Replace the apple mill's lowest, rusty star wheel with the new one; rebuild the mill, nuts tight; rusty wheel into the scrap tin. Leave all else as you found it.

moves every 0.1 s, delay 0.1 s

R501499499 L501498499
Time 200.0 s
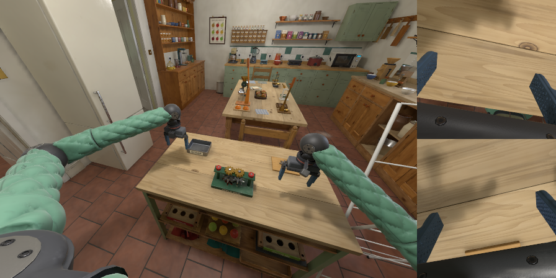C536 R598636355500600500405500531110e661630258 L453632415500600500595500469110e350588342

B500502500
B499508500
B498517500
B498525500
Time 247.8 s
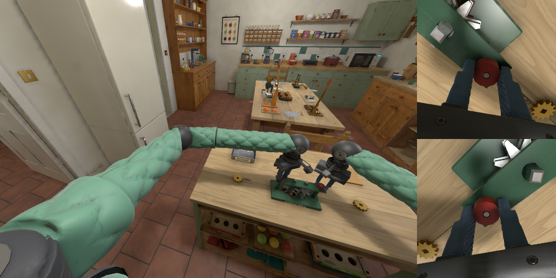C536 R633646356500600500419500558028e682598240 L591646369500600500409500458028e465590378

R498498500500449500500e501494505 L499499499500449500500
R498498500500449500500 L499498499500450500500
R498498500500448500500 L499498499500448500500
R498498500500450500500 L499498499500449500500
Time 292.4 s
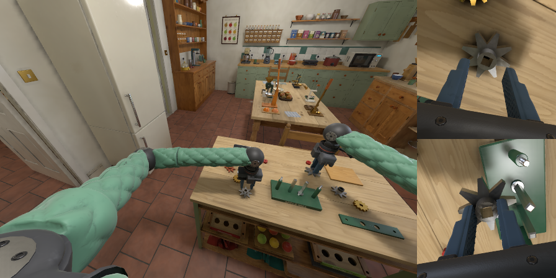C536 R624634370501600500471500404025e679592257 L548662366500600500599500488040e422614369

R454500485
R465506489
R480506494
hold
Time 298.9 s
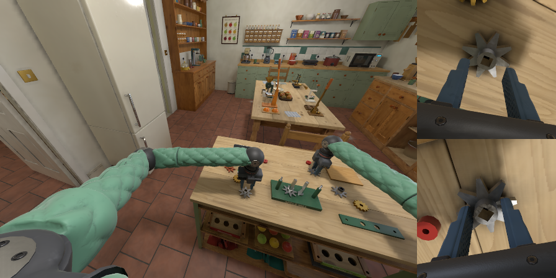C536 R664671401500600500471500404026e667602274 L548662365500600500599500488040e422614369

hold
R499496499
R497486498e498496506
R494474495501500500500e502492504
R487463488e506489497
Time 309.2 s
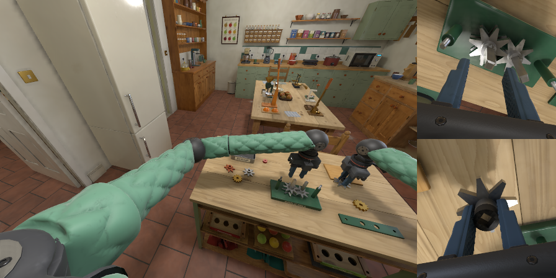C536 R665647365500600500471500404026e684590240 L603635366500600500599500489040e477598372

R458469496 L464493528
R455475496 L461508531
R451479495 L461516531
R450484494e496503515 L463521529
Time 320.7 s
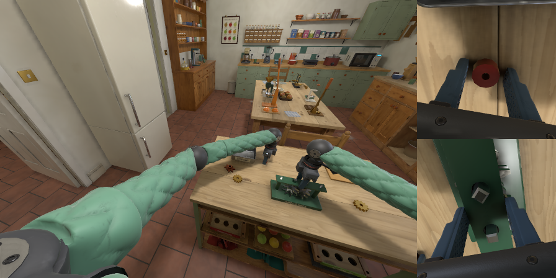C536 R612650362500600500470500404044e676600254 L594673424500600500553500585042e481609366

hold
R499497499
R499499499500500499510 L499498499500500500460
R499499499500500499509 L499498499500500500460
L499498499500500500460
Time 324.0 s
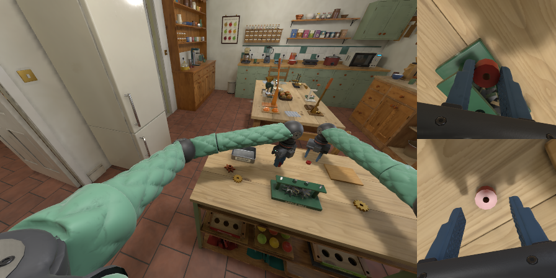C536 R666663421500600500578500437053e656593294 L592637381500600500593499537028e467603372

L497481461500514500500e502476508
L498489470499510500500e503484505
L498495483
L499498494
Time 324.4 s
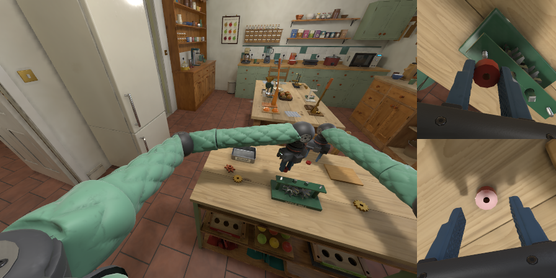C536 R666663421500600500578500437053e656593294 L591632368500600500598500522028e466596375

L499498499500500500500
hold
R498499499501501500489 L499500499
R498507498501504500500 L499508499
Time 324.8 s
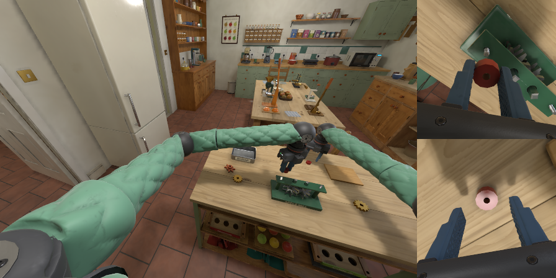C536 R666664421500600501577500436042e656593294 L591632368500600500598500522028e466596375

R499516498500507500500 L499516500
R499520499 L499521500
R498519500500502500500 L499521500
R498510499 L498517499
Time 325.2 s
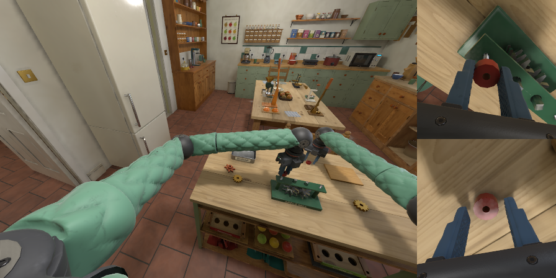C536 R666672421500600500573500432042e654597295 L591641368500600500598500522028e466601373

L498511499
R499497499 L499505498
hold
hold
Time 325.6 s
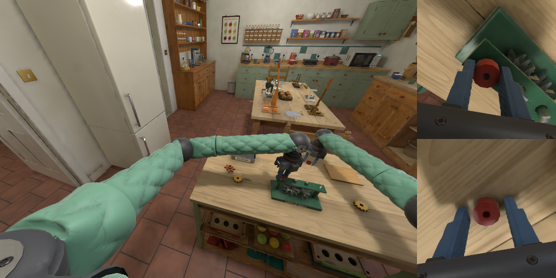C536 R666673421500600500573500432042e654598295 L591644368500600500598500522028e465603373

R499498499
R499498499500500500460
R499498499500500500460
R498497499500500500460
R498497499500500500462
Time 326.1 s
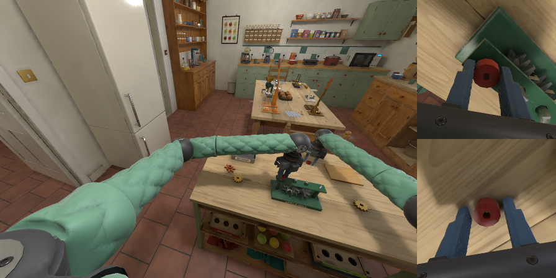C536 R666673421500600500573500432028e654598295 L591644368500600500598500522028e465603373

hold
R499498499
R498496497
R494489489500501500500
R490481480500502500500e510496489
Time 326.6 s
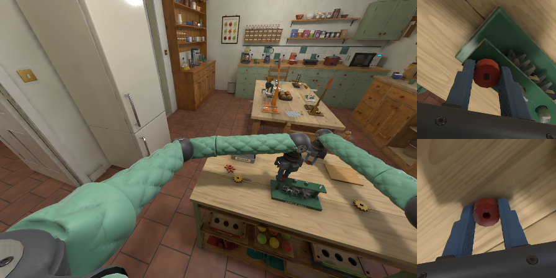C536 R665672419500600500572500431028e656597292 L591644368500600500598500522028e466603372

R484474469500504500500 L499498499
R480470462500505500500
R478469458500506500500
R477469456499506501500
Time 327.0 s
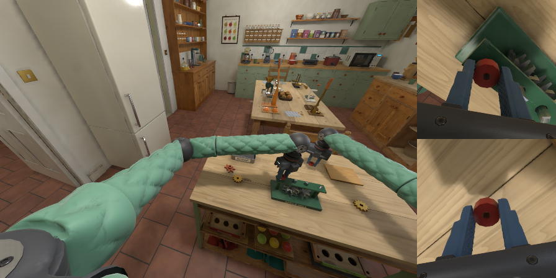C536 R658660404501600501567500426028e668595277 L591644368500600500598500522028e465603373

R477471457499505501500
R478472458499505501500e515493474
R477472457499506501500
R477471456499506501500
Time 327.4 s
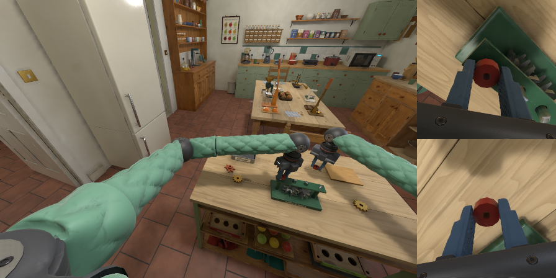C536 R649649386501600501561500421028e676591262 L591645368500600500598500522028e465603373

R476472456499506500500
R477473456499506500500
R477473456500506501500
R477474456500505501500
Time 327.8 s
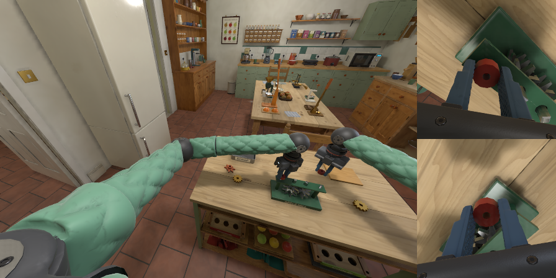C536 R639638367501600501554500416028e682587248 L591645368500600500598500522028e465603373

R480480463499504500500e507492482
R485487472499503500500
R491493485
R496497494
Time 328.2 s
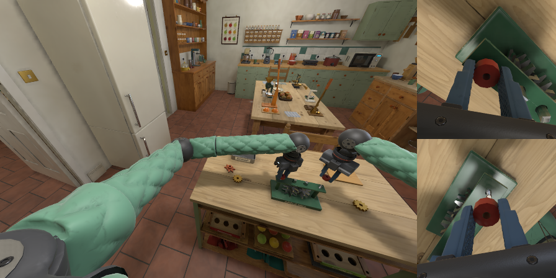C536 R633632356500600500550500414028e685584241 L591645369500600500598500522028e465603373

hold
hold
R499506500
R499515500500501500500
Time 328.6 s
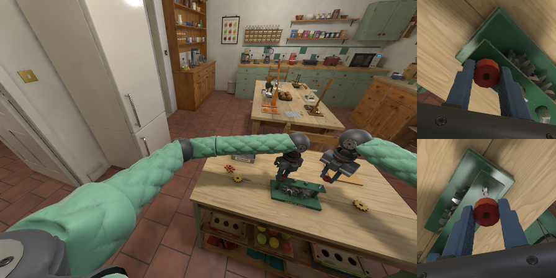C536 R633634356500600500550500414028e685584240 L591645369500600500598500522028e465603373

R499521500
R499521500
R499516500
R499512499
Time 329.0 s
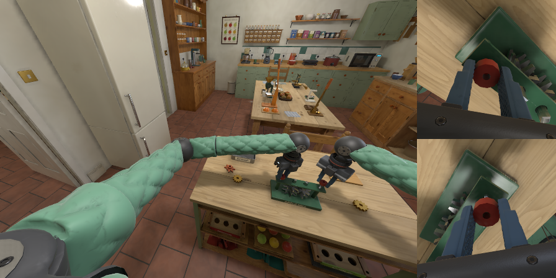C536 R633643356500600500550500413028e684588240 L591645369500600500598500522028e465603373

R499505499
R499500499
hold
hold
R499503499 L499503499
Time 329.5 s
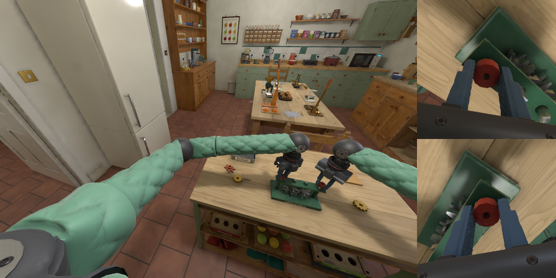C536 R633644356500600500550500413028e684588240 L591645369500600500598500522028e465603373

R499506499500503500500 L499507499500504500500
R499505500500522500500 L499505499500523500500e504494502
R499500500500543500500 L499500499500544500500e504485505
R499499499500553500500 L499499499500552500500
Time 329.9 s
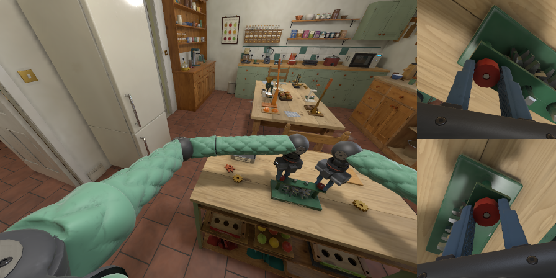C536 R634646356500600500519500402028e684590240 L591646369500600500599500489028e465600375

R499499499500555500500e497507504 L499499499500554500500
R499499499500556500500 L499499499500556500500
R499499499500554500500 L499499499500555500500e504485504
R499499499500555500500 L499499499500555500500
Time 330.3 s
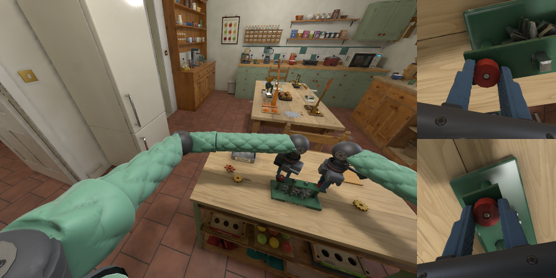C536 R634646356500600500434500425028e683592239 L591646369500600500551500414028e465593377

R499499499500556500500 L499499499500556500500
R499499499500555500500 L499499500500555499500e504489502
R499499499500556500500 L499499500500555500500
R498499499500556500500e496509505 L499499500500555500500
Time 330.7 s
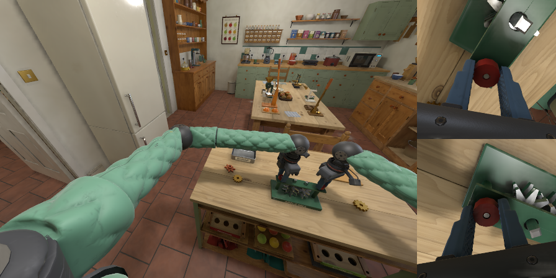C536 R633647356500600500400500499028e682596239 L591647369500600500472500404028e465587378

R499499499500554500500 L499499500500554500500e504488502
R498499500500554500500 L499499500500554500500
R499499500500554500500 L499499500500554500500
R499499500500555500500 L499499500500556500500
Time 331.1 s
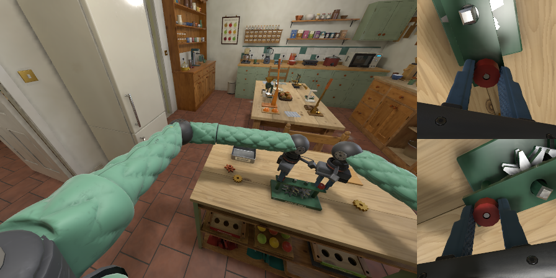C536 R633646356500600500424500565028e681599239 L591647369500600500416500446028e466582380

R499499500500554500500 L499500500500555499500e506493500
R499499500500556500500 L499500500500555499500
R499499500500556500500 L499500500500555500500
R499499500500554500500e495512505 L499500500500554500500e506494500
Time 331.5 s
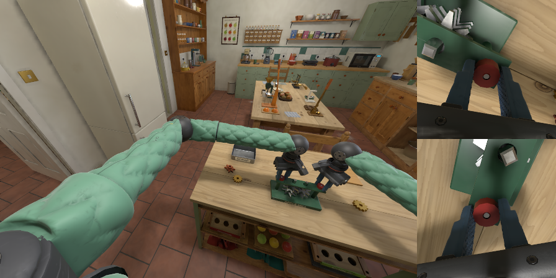C536 R633647356500600500505500600028e680604239 L591647369500600500406500534028e466578380

R499499500500556500500 L499500500500556499500
R499499500500554500500 L499500500500555499500
R499499500500552500500 L499500500500552500500e507496499
R499499500500533500500 L499499500500532500500
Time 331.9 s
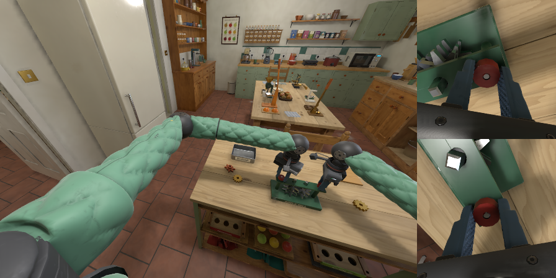C536 R633647356500600500567500574028e678609239 L591647369500600500450500586028e467574381

L500499500500512499500
hold
hold
L499498499500500500500
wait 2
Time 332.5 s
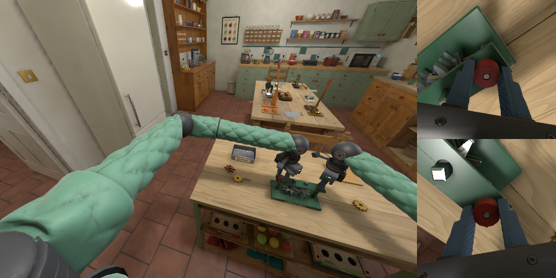C536 R633647356500600500575500566028e677610239 L591647369500600500460500591028e467574381

hold
R499499500500500500510 L499499499500500500510
R499499500500500500509 L499499500500500500509
hold
R499499500500499500500 L499499499500500499500
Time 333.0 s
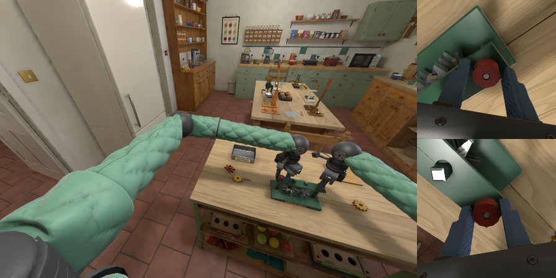C536 R633647356500600500576500565037e677610239 L591647369499600500460500592037e467574381

R498498499500498500500 L499499499500498499500
R498498499500482500500 L499498499500482500500
R499498499500461500500 L499498499500462500500
R499498499500450500500 L499499499500450500500e503509498
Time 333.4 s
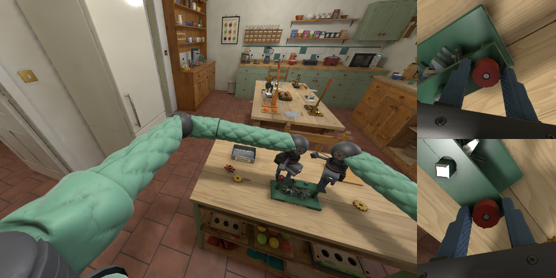C536 R633647356500600500554500584037e678608239 L591647369500600500436500577037e466576380

R499498499500448500500 L498499499500448500500
R499498499500448500500e503490504 L499498499500448500500
R499498499500448500500 L499499499500448500500
R499497500500447500500 L499499500500447500500
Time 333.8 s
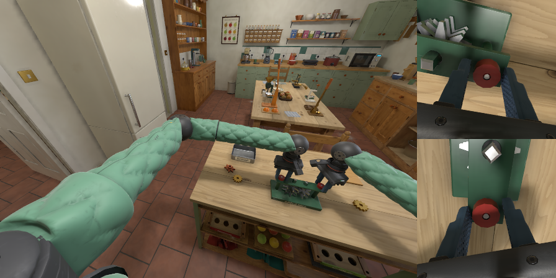C536 R633647356500600500479500598037e680603239 L591647369500600500400500510037e465579380

R498499499500447500500 L498499499500447500500
R499498499500447500500 L498498499500447500500e505511497
R499498499500448500500 L499498499500448500500
R499498499500447500500 L499498500500447500500
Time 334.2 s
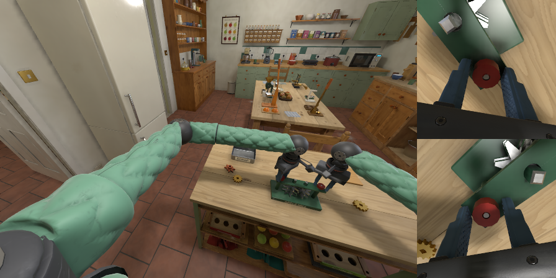C536 R633647356500600500416500555037e681600239 L591647369500600500423500437037e465583379

R499498500500447500500e501492505 L499499499500446500500e505513497
R499498500500448500500 L499499499500448500500
R499498499500448500500 L499498499500448500500
R498499499500447500500 L499499499500447500500
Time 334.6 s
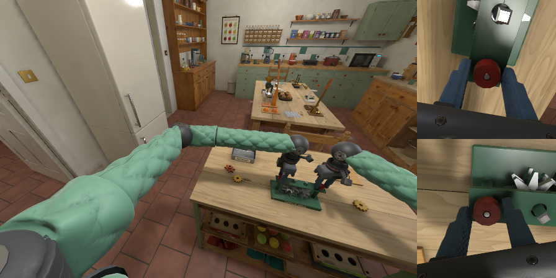C536 R633647356500600500402500480037e682596239 L591647369500600500490500400037e465588378

R498498499500447500500 L499499499500447500500e505515495
R499498499500448500500 L499498500500448500500
R499498499500447500500 L498499499500447500500
R499498499500447500500e500494506 L499499499500448500500e505516494
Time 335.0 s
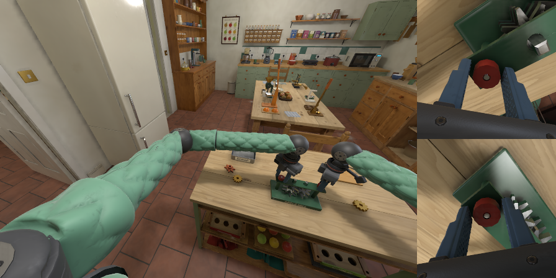C536 R633647356500600500446500416037e683593239 L591647369500600500564500423037e465595376

R499498499500448500500 L499498499500448500500
R499497500500447500500 L499498499500446500500
R499499499500448500500 L498499499500448500500e505517493
R499498499500447500500 L498499499500448500500
